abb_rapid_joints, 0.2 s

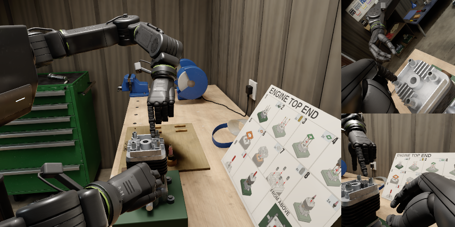R joints 36 55 -47 106 119 -35 -15, 481 -98 175, -18 76 -63, 79 49 36, 11, tips 13 27 105, 18 51 105, 3 51 105, -10 52 102, -23 53 92. L joints 102 43 -106 102 121 -51 -41, 482 75 215, -1 0 -100, -3 100 0, 58, tips 13 10 103, 13 -85 105, 5 -37 62, -8 -34 55, -18 -33 50. Torso joints 811. Base. Camera 625 -479 462, -18 92 -35, 98 18 -4
T_ROB_R: MoveAbsJ [35.8,55.0,-47.5,106.2,118.9,-35.1,-15.1], vmax, fine, tool0;
T_ROB_R: g_MoveTo 10.8;
T_ROB_R: Set_thumb [12.7,27.4,104.5];
T_ROB_R: Set_index [17.6,50.9,105.4];
T_ROB_R: Set_middle [3.4,50.8,105.2];
T_ROB_R: Set_ring [-10.4,51.5,102.4];
T_ROB_R: Set_little [-23.2,53.1,91.6];
T_ROB_L: MoveAbsJ [102.4,43.2,-106.0,102.4,121.1,-50.6,-41.1], vmax, fine, tool0;
T_ROB_L: g_MoveTo 58.2;
T_ROB_L: Set_thumb [13.1,10.0,103.4];
T_ROB_L: Set_index [13.1,-85.0,105.1];
T_ROB_L: Set_middle [5.1,-36.7,62.0];
T_ROB_L: Set_ring [-8.3,-34.2,55.5];
T_ROB_L: Set_little [-18.4,-32.7,50.1];
Set_torso [811.1];
Set_base [0.0,0.0,0.0];

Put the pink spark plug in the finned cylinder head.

T_ROB_R: MoveAbsJ [35.8,55.0,-47.5,106.3,118.8,-35.0,-15.1], vmax, fine, tool0;
T_ROB_R: Set_index [17.6,51.5,105.8];
T_ROB_R: Set_middle [3.4,50.9,105.2];
T_ROB_R: Set_ring [-10.5,51.4,102.4];
T_ROB_R: Set_little [-23.1,53.6,91.7];
T_ROB_L: MoveAbsJ [103.5,45.9,-106.6,102.2,121.0,-50.1,-36.5], vmax, fine, tool0;
T_ROB_L: g_MoveTo 46.5;
T_ROB_L: Set_thumb [13.1,0.3,104.4];
T_ROB_L: Set_index [13.1,-76.1,105.3];
T_ROB_L: Set_middle [5.2,-36.7,61.8];
T_ROB_L: Set_ring [-8.3,-34.2,55.6];
T_ROB_L: Set_little [-18.2,-32.7,50.2];
Set_base [0.1,0.0,0.0];
